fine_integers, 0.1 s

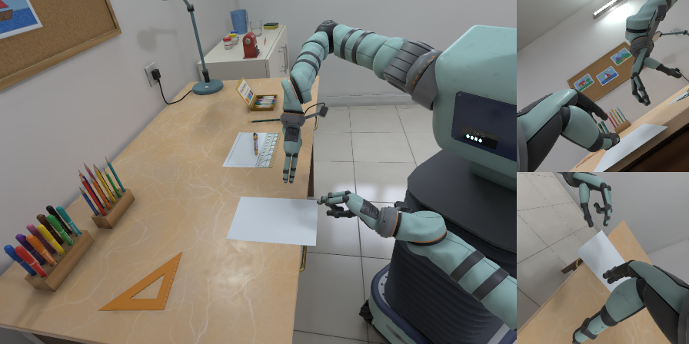R 383 -354 805, 1 -15 -99, 74 67 -9, 81, tips 13 -10 103, 18 89 104, 3 90 105. L 418 -185 799, 41 -78 -48, -37 34 -86, 15, tips 13 -20 105, 13 -59 106, 5 -37 62. Camera 767 166 1294, -37 -70 -61, -83 55 -12
38314,-35427,80475,12344,28052,-2023,8060,1293,-1048,10327,1783,8902,10426,322,8966,10521,41777,-18527,79860,-8252,24405,-15042,1536,1281,-2009,10454,1272,-5948,10609,523,-3663,6209

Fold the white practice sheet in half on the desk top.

38318,-35424,80488,12346,28050,-2025,8060,1237,-1129,10298,1785,8895,10429,382,8898,10581,41799,-18535,76790,-8075,24334,-14932,1556,1304,-2021,10456,1300,-6012,10608,520,-3661,6217
